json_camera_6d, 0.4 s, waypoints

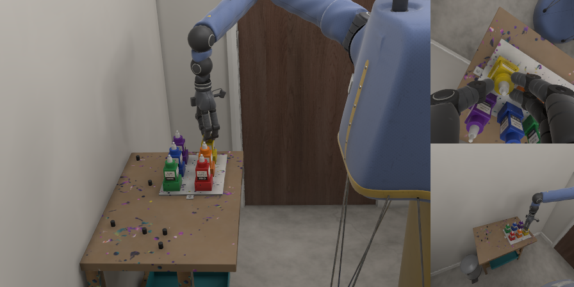R -32 -36 1863, 6 89 46, 39 40 -83, 24, tips 0 -24 176, 15 23 177, -15 23 177. Base. Camera 946, -6 -89 -46
{"arm": {"position": [-0.032, -0.036, 1.863], "rotation": [0.917, -0.230, 0.325, 0.394, 0.401, -0.827], "gripper": 0.024, "thumb": [0.000, -0.024, 0.176], "index": [0.015, 0.023, 0.177], "middle": [-0.015, 0.023, 0.177]}, "base": [0.000, 0.000, 0.000]}

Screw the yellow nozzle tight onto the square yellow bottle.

{"arm": {"position": [-0.029, -0.033, 1.865], "rotation": [0.926, 0.124, -0.357, -0.373, 0.447, -0.813], "gripper": 0.009, "thumb": [0.000, -0.013, 0.172], "index": [0.015, 0.014, 0.175], "middle": [-0.015, 0.013, 0.174]}, "base": [0.000, 0.000, 0.000]}
